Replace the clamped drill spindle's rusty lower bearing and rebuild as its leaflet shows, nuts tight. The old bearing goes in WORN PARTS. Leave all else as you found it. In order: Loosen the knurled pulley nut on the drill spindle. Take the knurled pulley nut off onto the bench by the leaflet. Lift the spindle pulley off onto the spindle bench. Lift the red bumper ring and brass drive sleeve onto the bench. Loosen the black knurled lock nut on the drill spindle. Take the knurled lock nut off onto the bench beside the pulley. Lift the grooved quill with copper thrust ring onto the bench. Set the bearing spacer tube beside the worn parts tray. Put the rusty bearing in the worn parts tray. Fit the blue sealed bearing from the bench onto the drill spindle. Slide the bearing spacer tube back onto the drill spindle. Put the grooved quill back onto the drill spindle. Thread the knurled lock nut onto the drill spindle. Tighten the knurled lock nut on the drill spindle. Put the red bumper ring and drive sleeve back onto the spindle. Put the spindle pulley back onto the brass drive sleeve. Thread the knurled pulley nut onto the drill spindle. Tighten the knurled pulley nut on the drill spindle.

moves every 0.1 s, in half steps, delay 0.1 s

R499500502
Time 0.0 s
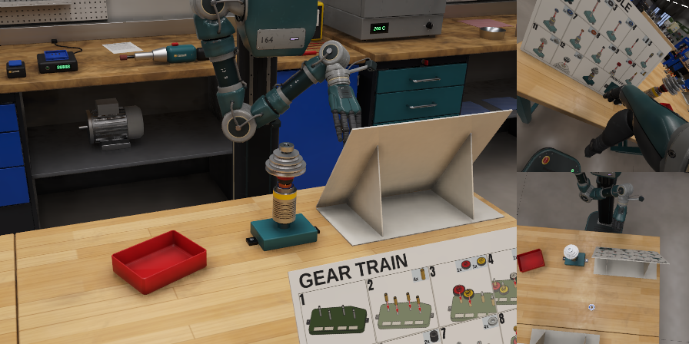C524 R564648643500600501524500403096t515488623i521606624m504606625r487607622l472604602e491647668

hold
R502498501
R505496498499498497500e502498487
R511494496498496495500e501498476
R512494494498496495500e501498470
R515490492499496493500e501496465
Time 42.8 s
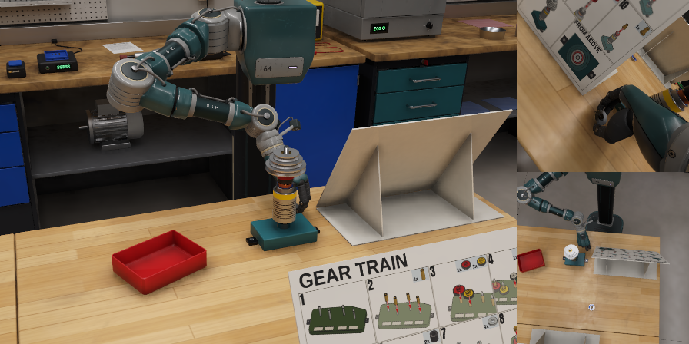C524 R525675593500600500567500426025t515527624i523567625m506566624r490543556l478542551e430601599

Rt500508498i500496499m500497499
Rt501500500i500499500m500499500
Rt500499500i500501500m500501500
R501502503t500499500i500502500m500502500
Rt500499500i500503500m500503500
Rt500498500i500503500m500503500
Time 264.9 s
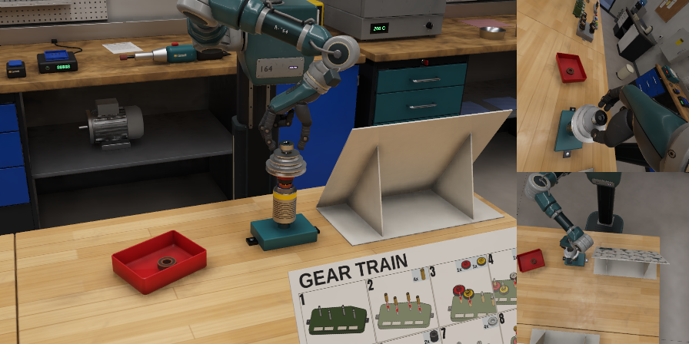C524 R519622561500600500400500503045t515516624i524576625m506577625r490541565l479540559e474550594

R501496503499392502500e442476514
R501496503499390502500
R501498503499390502500
R504498502500392500500e407502517
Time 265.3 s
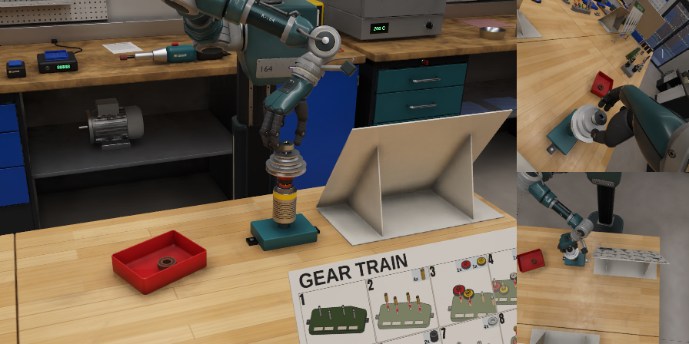C524 R519621561500600500427500431045t515516624i524576625m506577625r490541566l478539560e462545597

R502498501500392500500
R501498503500392500500e395522524
R501498503500394500500
R501498503500400500500
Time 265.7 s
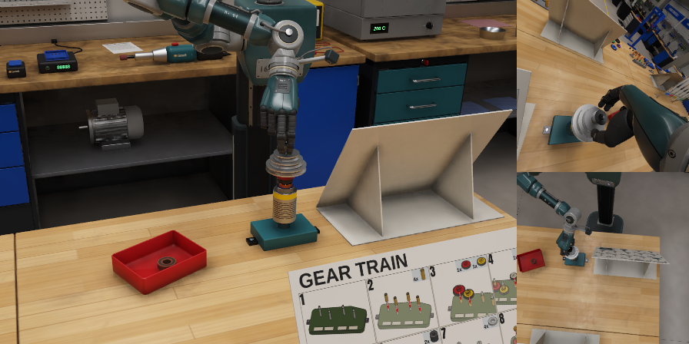C524 R519621561499600501501501400045t515516624i524576625m506577625r490541566l478539560e441547602

R502498501500410500500e435534520
R502500501500420500500
R502500501501426498500
R503500499501428498500
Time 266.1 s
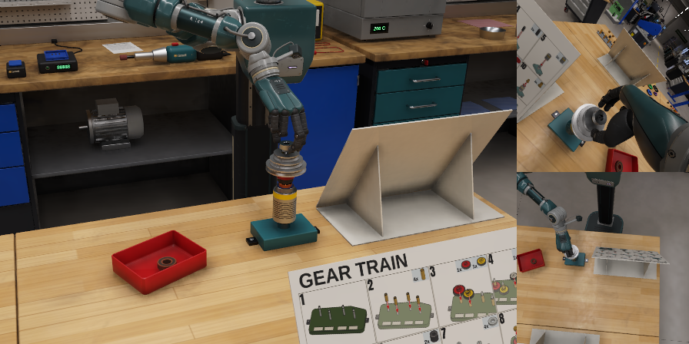C524 R519621562499600500565501424045t515516624i524576625m506577625r490541566l478539560e427554606

R503500499501428498500e482572487
R502500501502424501500e493592477
R499502502502416501500e512596470
R501500503502408501500
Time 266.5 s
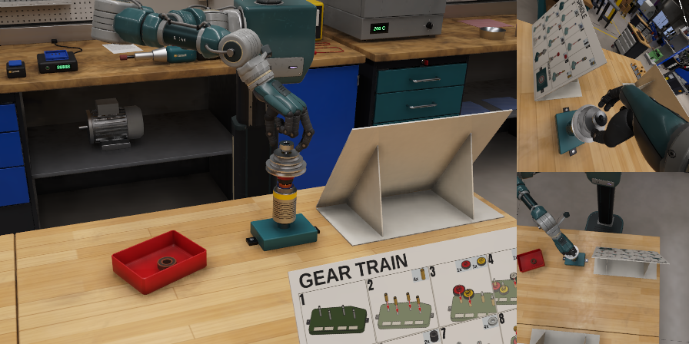C524 R519621561499600500596501470045t515516624i524576625m506577625r490541566l478539560e423568603

R501500503500400500500
R505498504500392500500
R505500504499390502500
R505502503501390503500e606498460
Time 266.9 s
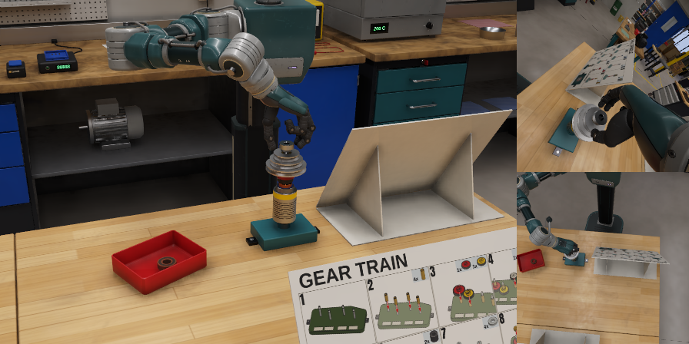C524 R519621561500600500590500543045t515516624i524576625m506577625r490541566l478539560e434579595

R503500504501388503500
R501498503499388502500e604486477
R500500504498390504500e601466485
R502498505498390504500t500503500i500497500m500497500e592436498
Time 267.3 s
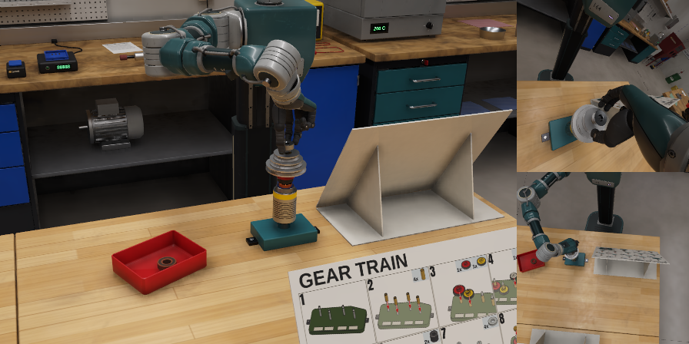C524 R519621561501600500528499596045t515516624i524576625m506577625r490541566l478539560e455578589

R500496504498392504500t500509500i500492500m500492500e587412509
R499496502498398504500t500512500i500488500m500488500e572418517
R499496502498434504500t500505500i500496500m500496500
Rt500504499i499498499m500498499l501500499e520484505
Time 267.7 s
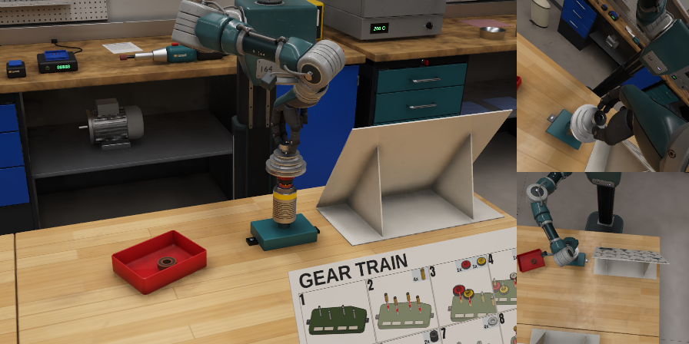C524 R519621561501600501451500587031t515523624i524569625m506570625r490541566l478539560e472563590

R497500501497496501500t500510497i499497498m500498498r500500497l501500497
R499498502t501516495i499493498m500494497
Rt502515496i499494499r500500497
R500498504499506502500t502515497i499493499m500495499r500500497l501501497
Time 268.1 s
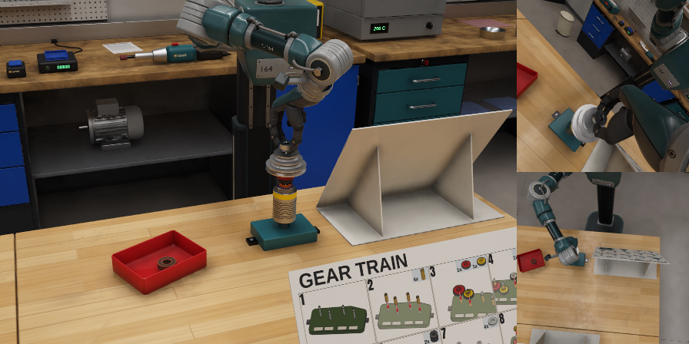C524 R519621561500600500441500581026t514526624i524567624m506566624r490541563l479539558e474560591

R500498504500542500500
R501498503500584500500r500500497e468514498
R501498503500606500500t502515496r500501497l500500498
R501498503498610499500t503515496l500500498e432500503
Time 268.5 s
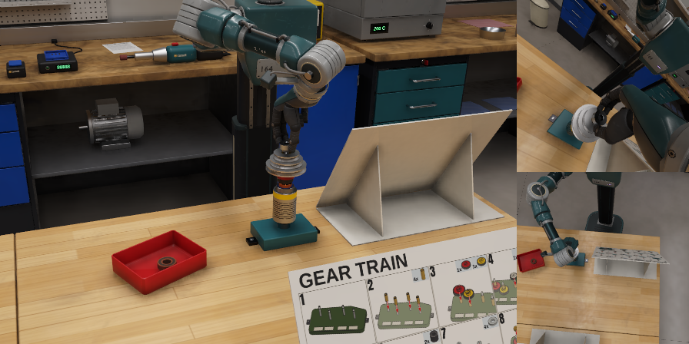C524 R519621561500600500469500595025t514526624i524567625m507566624r490540560l479540555e471562590

R501498503499612497500e412506506
R501498503501612498500m499495498r500501498l500501498e396522512
R501498503501612498500
R500496504498612499500
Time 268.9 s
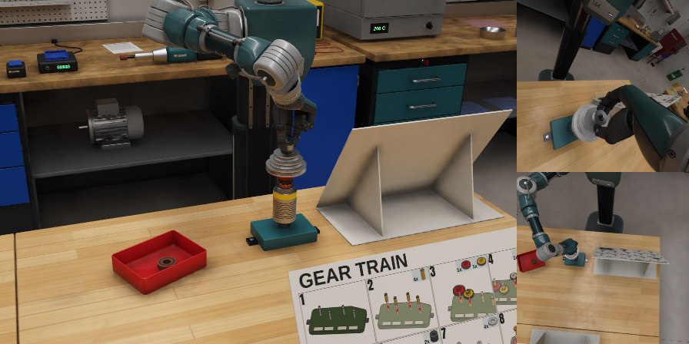C524 R519621561499600500549500587025t514526624i524567625m506566624r490541558l479540553e452563592

R500496504499612497500t504514496i499493498r499501499l500501499e406480543
R500496504499610497500
R502496505499604497500e444452546
R502496505499598497500
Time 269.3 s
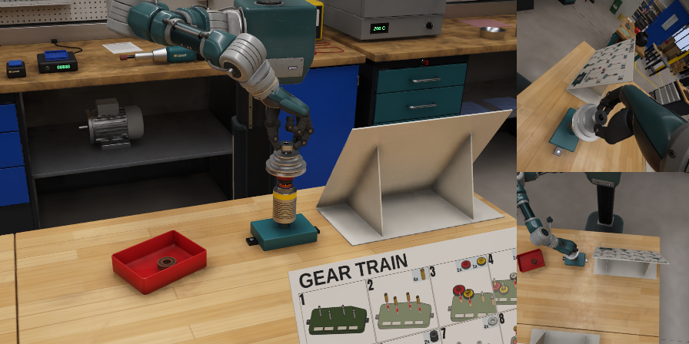C524 R519621561499600500597501523025t514527624i524567625m506566624r490542556l478541551e433559600

R502496505499584497500e496422540
R504496506498566499500
R505496504498554499500
R505496504498550499500e544426528
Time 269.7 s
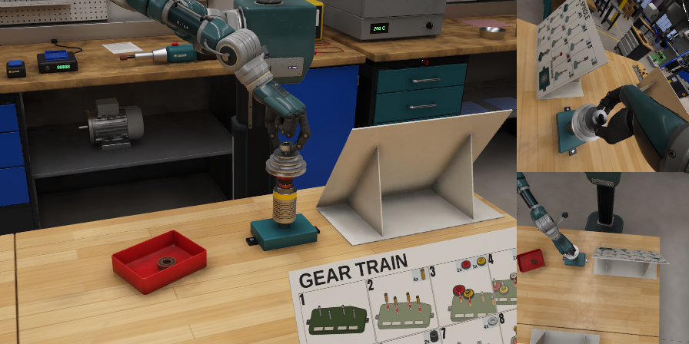C524 R519621561499600500592501462025t514527624i524567625m506566624r490543556l478542551e431543609

R502496505500550500500e537448520
R502496505500550500500e525470512
R503496504498550499500e522480506
R505494504498552499500e520490501
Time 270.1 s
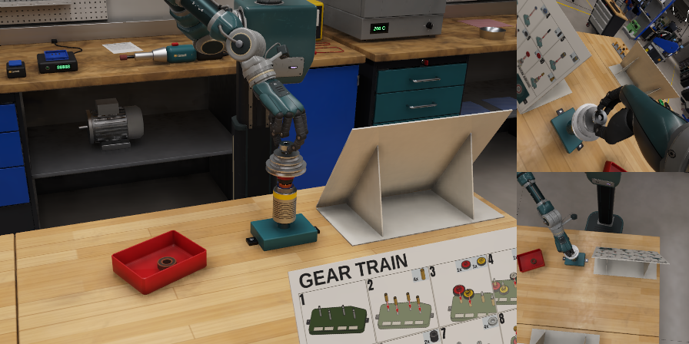C524 R519621561500600501572501431025t514527624i524567625m506566624r490543556l478542551e439531613

R505494504498554499500e513504491
R505496504498570499500e512522475
R505496504498592499500t503515497i499490498m500493498e523538458
R505496503499606497500e540550446
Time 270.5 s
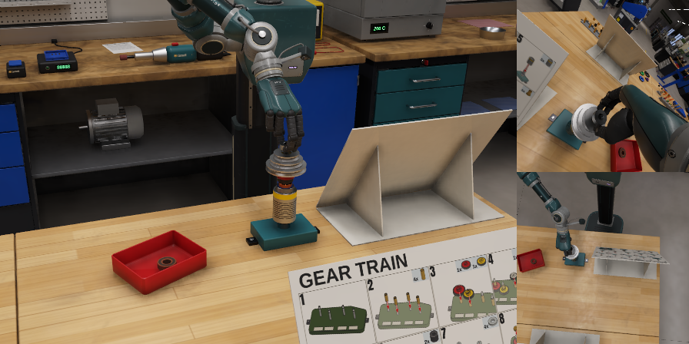C524 R518621561500600500536501407025t515527624i524568625m506566624r490543556l478542551e442532611

R504496502499610497500e566536452
R504496502500612500500
R505498504500612500500
R503498504500610500500e593510483
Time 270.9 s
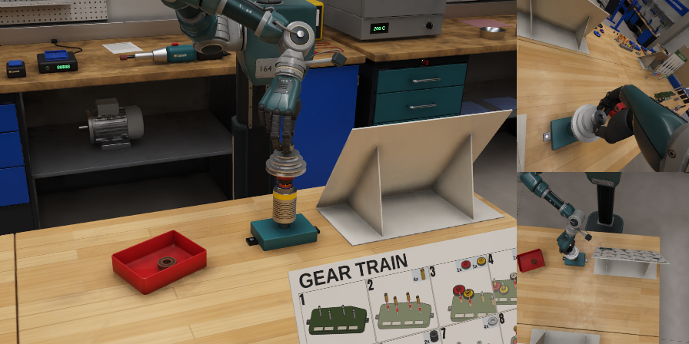C524 R518621561500600500457500410025t514526624i524566625m506565624r490543556l478542551e456539602

R503498504500610500500
R503498504500610500500e572526484
R501500503500610500500t503515496i498492498m500495498
R501500503500580500500t501507498i499496499m500498499
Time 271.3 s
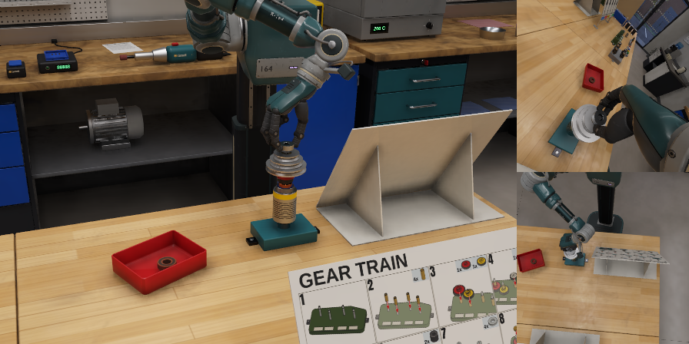C524 R519621561500600500404500471024t514526624i524566625m506565624r490543556l478542551e473542598

R501498503500540500500t500499500i500501500m500501500
R501498503500514500500t500499500m500501500
Rt501499500i500502500m500502500
Rt501499500i500502500m500502500
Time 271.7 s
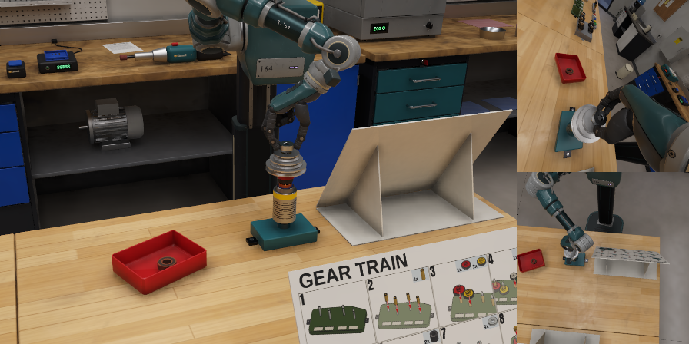C524 R519621561500600500400500509028t513524625i524568625m506566625r490543556l478542551e477546597

Rt501497500i500504500m500504500
Rt501491500i500508500m500509501r500499502l500498504
Rt501493500r500498506l500499503
Rr500499504l501498506
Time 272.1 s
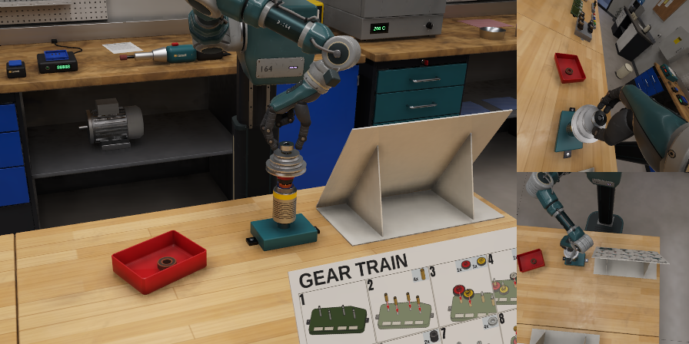C524 R519621561500600500400500509040t515519625i524574626m506573625r490542557l478540553e477546597

Rt500499500
R501500503500486500500m501501500r500500502l500500503
R501498503500446500500l500500502e484480510
R503498504500408500500r500500502
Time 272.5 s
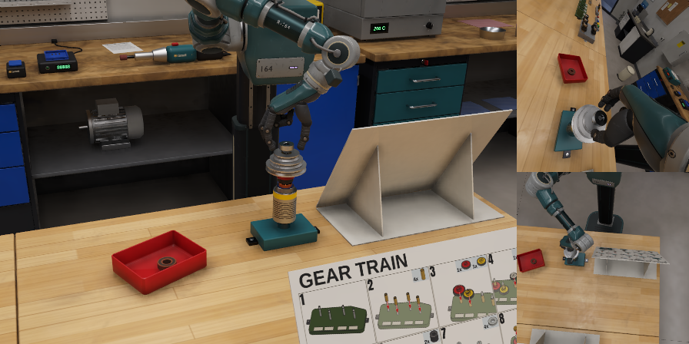C524 R519622561500600500400500499045t515516625i524577625m506577625r490541562l478539557e477546597

R502496505499392502500r500500502
R501496503499390502500r500500502l501500501e431478513
R502498501500390500500r500500502l501500501
R504498502500390500500e408496515
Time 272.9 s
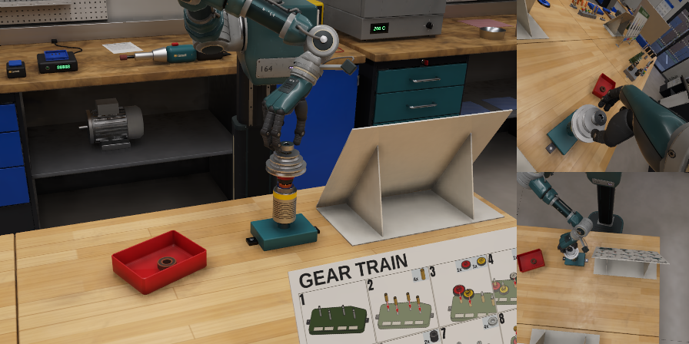C524 R519621561500600500432500427046t515516625i524577625m507577625r490541564l478539559e465540600

R501498503499392502500
R501498503499392502500r500499501e396522518
R501498503500394500500
R501498503500398500500e408538520
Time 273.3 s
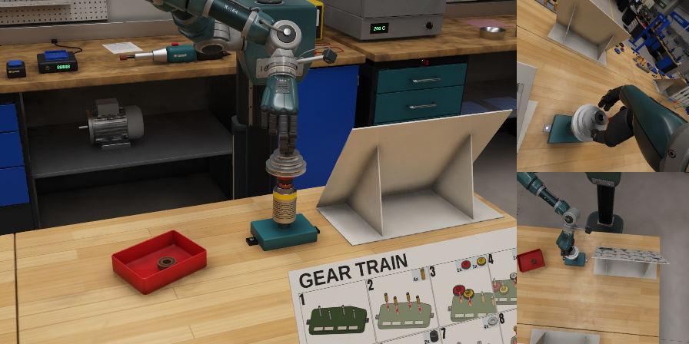C524 R519621561499600500508500400046t515516625i524577625m507577625r490540566l479539559e445541604

R502500501501410498500
R503500499501422498500
R502500501501428498500e453556501
R502500501500428500500e460574492
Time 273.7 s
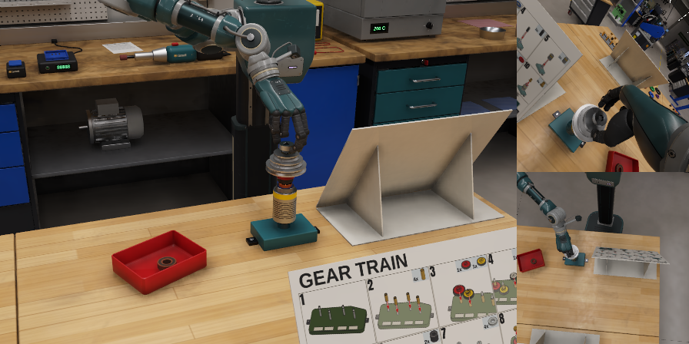C524 R519621561499600500567501426046t515516625i524577625m507577625r490540566l479539559e429549607

R500500500500428500500e473590482
R500500500500426500500e485590480
R499502502502420501500
R501502503502416501500
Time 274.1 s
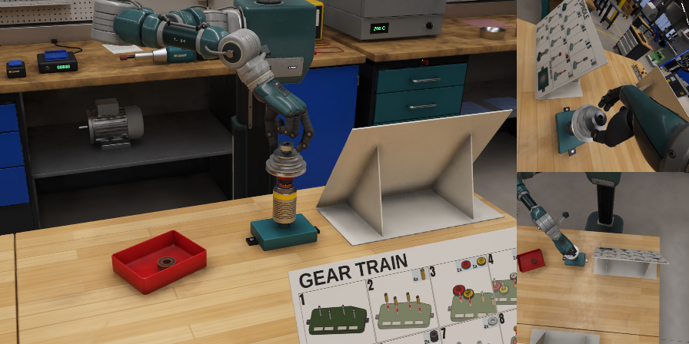C524 R519621561499600500596501473046t515516625i524577625m507577625r490540566l479539559e423566604

R505500503500410500500
R505500503500398500500e563528462
R503500504500392500500
R504500502500390500500
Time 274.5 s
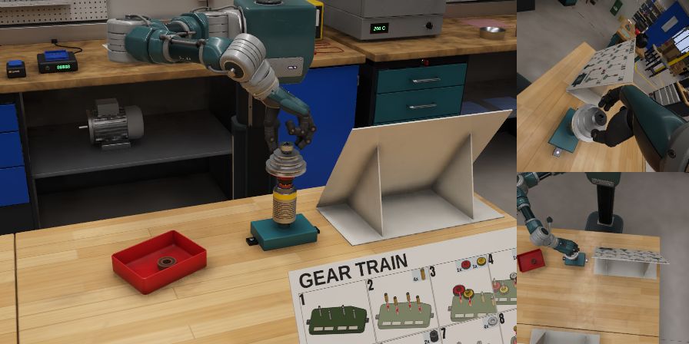C524 R519621561500600500590500543046t515516625i524577625m507577625r490540566l479539559e432574597

R503502504499388502500e604508464
R502500505498388504500
R500500504498390504500e603490481
R500502504498390504500e598464490
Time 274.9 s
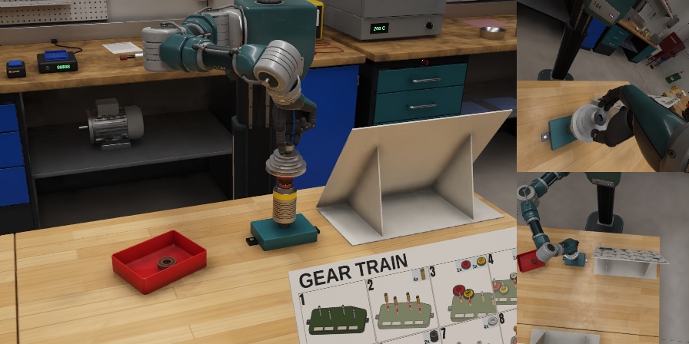C524 R520621561501600500528500596046t515516625i524577625m507577625r490540566l479539559e453577589

R501498503498388504500t500506500i500494500m500494500e592434503
R499496502497388505500t500512500i500489500m500488500e582418515
R499496502497414505500t500513500i500488500m500488500e557438516
R497496501498460504500t500505499i500498499m500498499
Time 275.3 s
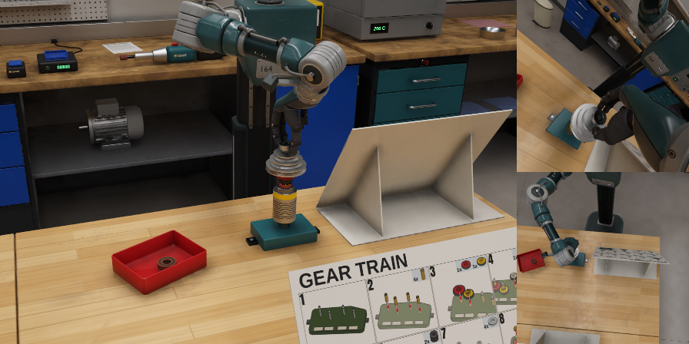C524 R520622561501600501450500586030t515524625i524569626m507569626r490540566l479539559e471565589

Rt501510497i499495498m499497498r500501498l500500498
R497500501t501516495i499492497m499495497r500500497
Rt502517495l501500497
R500498504497524501500t503516496r500500497e498500499
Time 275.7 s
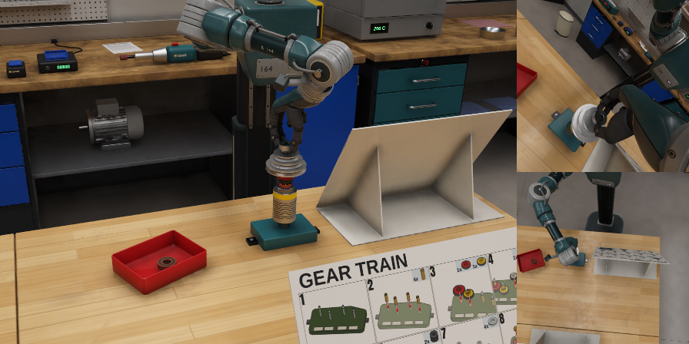C524 R519622561500600501442499581025t514526624i524567625m506566624r490540564l478539558e474562590

R501498503497568501500r500500497l501501497
R499498502498600499500i498492499e458510495
R499498502501610498500r500500497l500500498
R501498503500612500500l500500498
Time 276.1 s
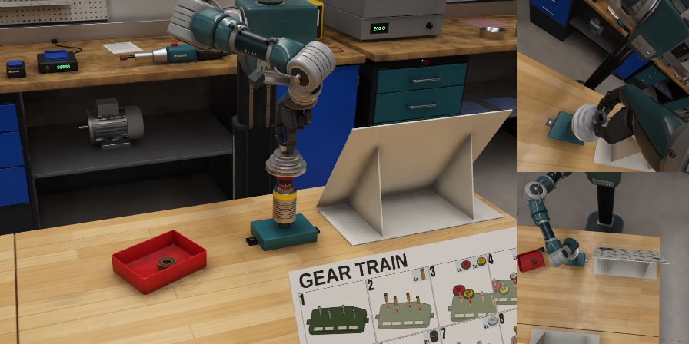C524 R519622561500600500491500600025t513527624i524567625m506566624r490540561l479540555e469562590

R501498503500612500500
R501498503498612499500t504516496i499492498r500501498l500501498e393514519
R500498504499612497500
R500496504499612497500e401488539
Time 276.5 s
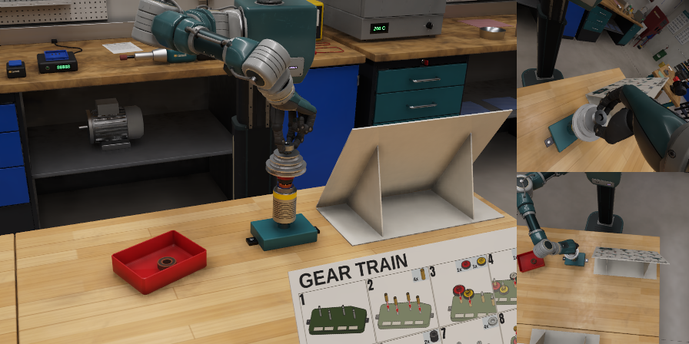C524 R519622561499600500568501573025t514527624i524567625m506566624r490541558l478540552e449564593

R502496505498612499500r500501498l500501499
R502498505498606499500e435456546
R502496505499598497500
R502496505499590497500r500502499e486426542
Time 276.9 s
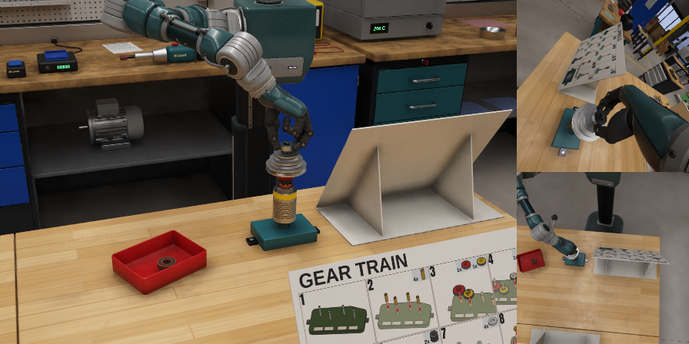C524 R519622561499600500600501502024t514527624i524567625m506566624r490542556l478542551e431558602

R504496506499574497500
R504496506498558499500
R505496504498550499500
R504496506498548499500e546432525
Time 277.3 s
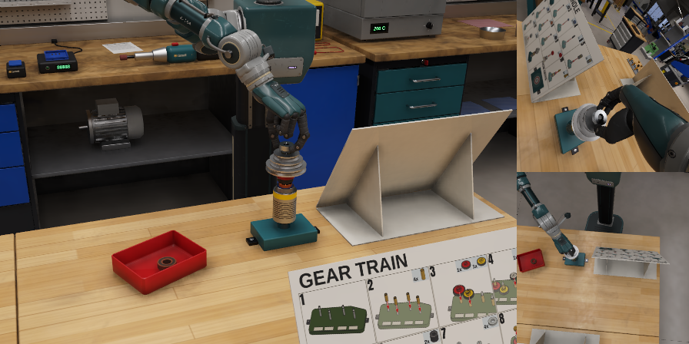C524 R519622561500600501588501452024t513527624i524567625m506566624r490543556l478542551e432542609

R504496506498548499500e534456517
R505496504500550500500e524476510
R505496504500552500500t506516496m500494498e521486503
R505496504498552499500e516496494
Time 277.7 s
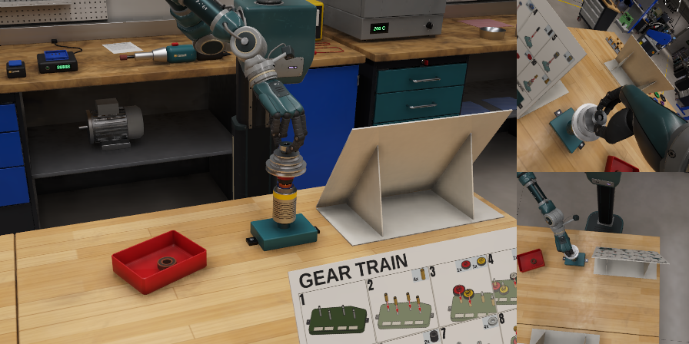C524 R519622561500600501565501424024t513527624i524567625m506566624r490543556l478542551e440531613

R505496504498558499500e511512483
R505498504498580499500e517532466
R505498503498602499500e533548450
R505496503498610499500e553548446
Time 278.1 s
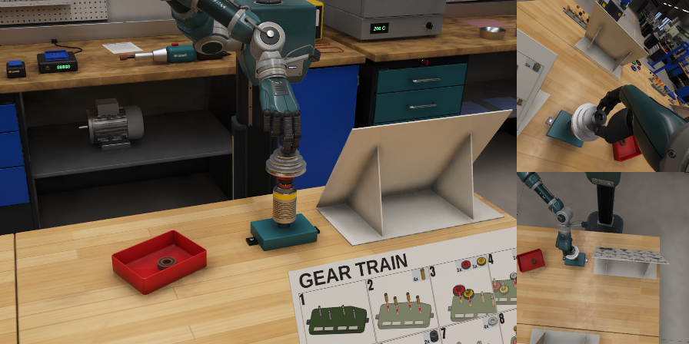C524 R518622561500600501518501402024t515527624i524567626m506566624r490543556l478542551e443533610

R505498503498610499500
R505498503498612499500
R505498503500612500500e596506482
R504498502500610500500
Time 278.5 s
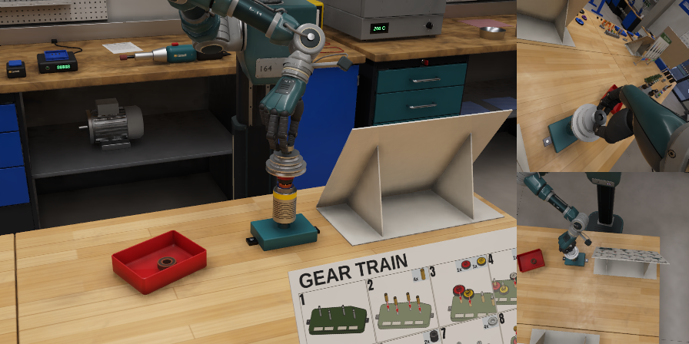C524 R519622561500600500439500421024t515527624i524567625m506565624r490543556l478542551e458539601

R504498502498610499500e576520486
R502500501498610499500
R502500501500598500500t502510498i499494499m500497499
R502498501500562500500t500502500i500499500m500499500
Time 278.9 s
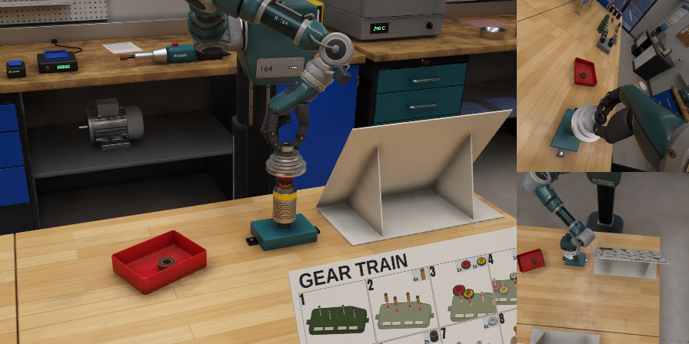C524 R519622561500600500401500490024t515527624i524567625m506565624r490543556l478542551e474543598

R502498501500526500500t500499500i500501500m500501500
R501500503t501499500i500502500m500501500
Rt501499500i500502500m500502500
Rt501498500i500503500m500503500
Rt501493500i500506500m500507500r500499502l500499501
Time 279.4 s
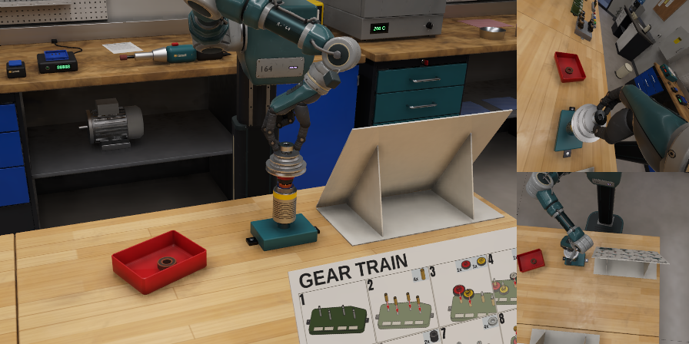C524 R519622561500600501400500509029t514524625i524569626m506567625r490543556l478542551e477547596

Rt501492500i500507500m500508501r500496503l500500503
Rr500499505l500499503
Rt500497500r500499504l501498506
Rr500500507
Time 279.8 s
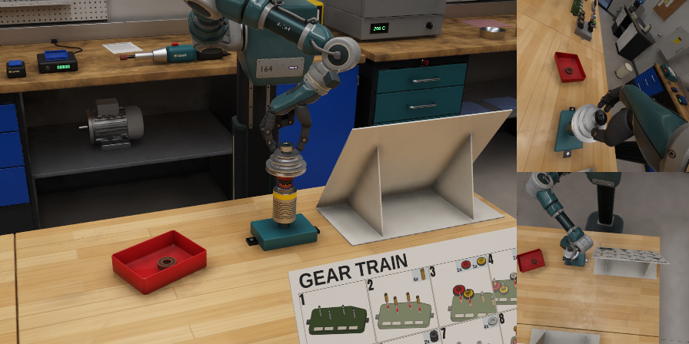C524 R519622561500600501400500509043t515517625i524576626m506575625r490540559l478541554e477547596

R501498503499468502500m501501500l500500503e495486506
R501498503499422502500i499500500l500500502
R502496505500396500500
R501496503500390500500e437474516
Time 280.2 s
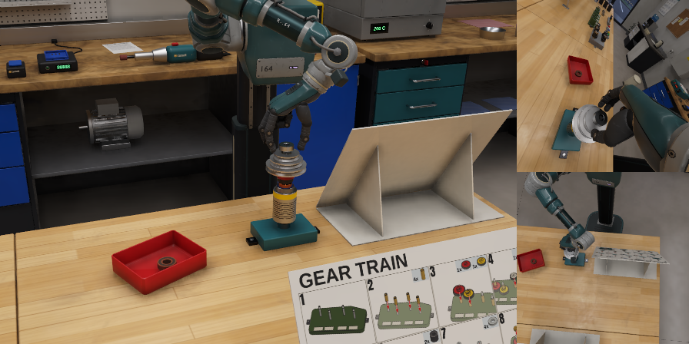C524 R519622561499600500402499481045t515516625i524577626m506577626r490540565l478540558e474544598

R502498501498390499500
R501498503499392502500
R501498503499392502500e404502515
R501498503500390500500
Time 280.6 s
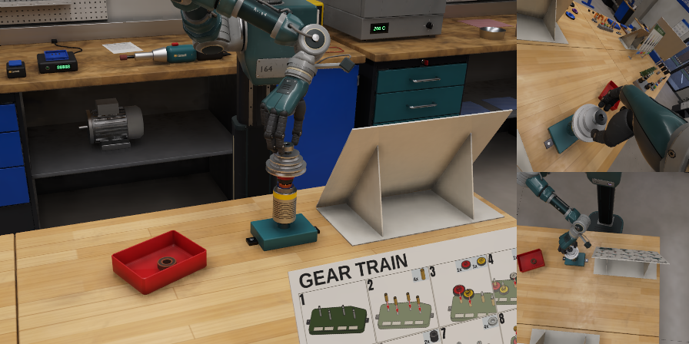C524 R519622561500600500448500415046t515516625i523577626m507577626r490540566l478539559e458540601

R501498503500392500500e395526520
R501500503500396500500
R502500501500404500500e420536519
R502500501500416500500
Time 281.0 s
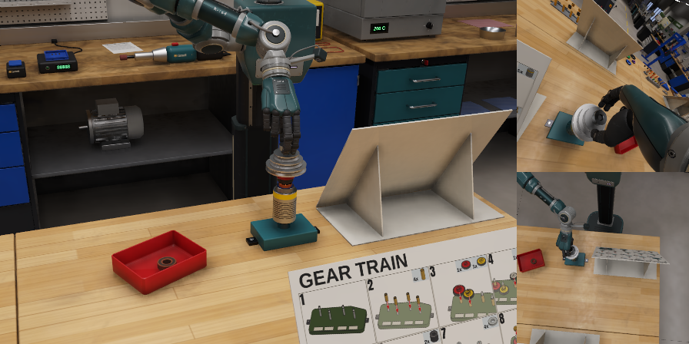C524 R519622562499600500527501404046t515516625i523577626m507577626r490540566l478539559e437544605

R502498501501422498500
R502500501501426498500
R501500498501430498500
R500500500500432500500
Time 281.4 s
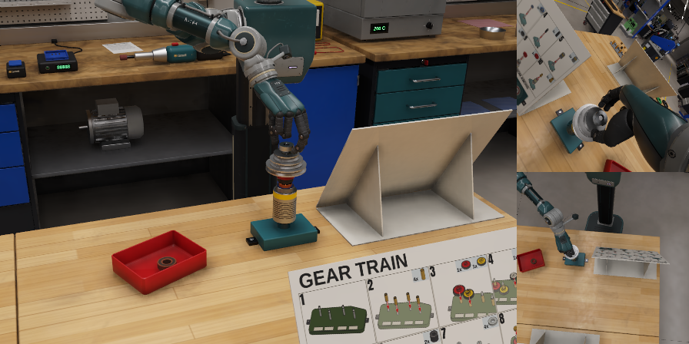C524 R519621562499600500578500437046t515516625i523577626m507577626r490540566l478539559e426552607

R502500501500430500500
R501500503502424501500
R501500503502418501500
R504500502500408500500e544544464
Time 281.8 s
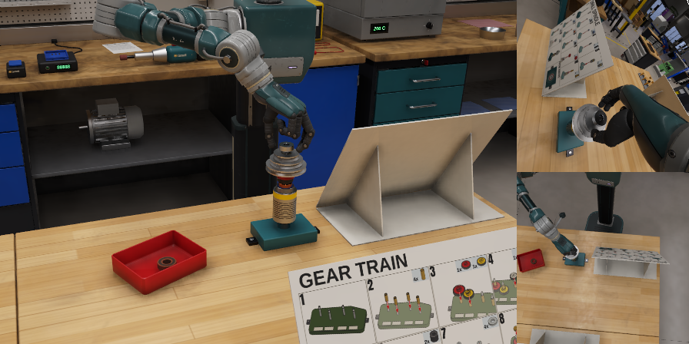C524 R519621561499600500599501486046t515516625i523577626m507577626r490540566l478539559e425564603

R504500502500396500500
R503500504499390502500e587528453
R503502504499390502500e598514459
R503500504499390502500
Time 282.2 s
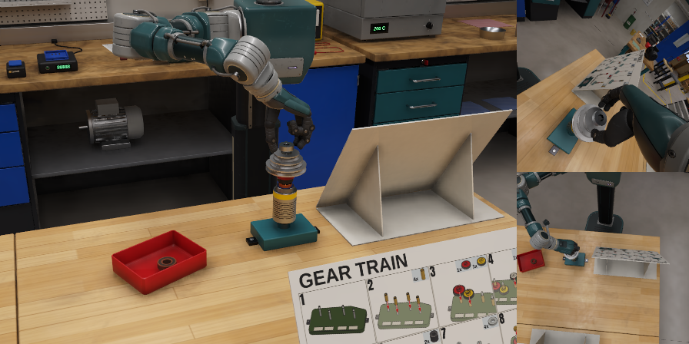C524 R519621561500600500582500557046t515516625i523577626m507577626r490540566l478539559e438572594

R503500504501388503500e608504475
R500500504500388504500
R500500504498390504500t500502500i500497500m500498500e593482492
R500500504498390504500t500508500i500492500m500492500e585450503
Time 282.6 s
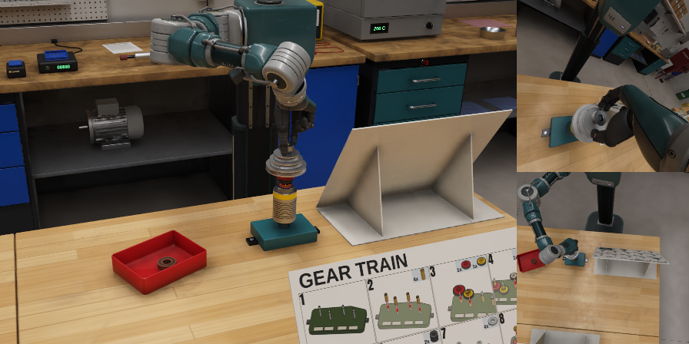C524 R519622561501600501512499599046t515516625i523577626m507577626r490540566l478539559e460573589

R499498502496392503500t500513500i500488500m500487500e576428513
R499496502498426504500t500502499i500498499m500499499
R499496502498470504500t500507499i500495499m500496499r500500499
Rt501513497i499494498m499496498r500500497l501500497e510494503
